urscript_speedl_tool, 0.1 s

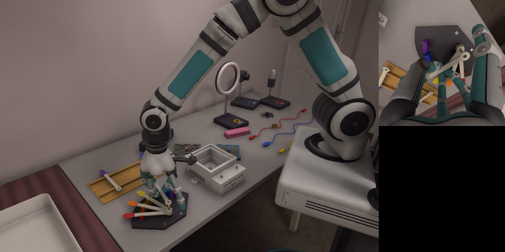R -89 549 636, 0 100 0, -87 0 -49, 7, tips 0 -12 145, 90 -29 145, 7 9 146, -6 9 146, -89 -29 145. Base. Camera 611, 0 46 89, 100 0 0

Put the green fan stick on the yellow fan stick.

speedl(in_tool([-0.001, 0.001, 0.021, -0.03, -0.01, 0.00]), a=5)
rq_move(255)
set_thumb([0.000, 0.000, 0.000])
set_index([0.000, 0.000, 0.000])
set_middle([0.000, 0.000, 0.000])
set_ring([0.000, 0.000, 0.000])
set_little([0.000, 0.000, 0.000])
set_base([0.000, 0.000, 0.00])
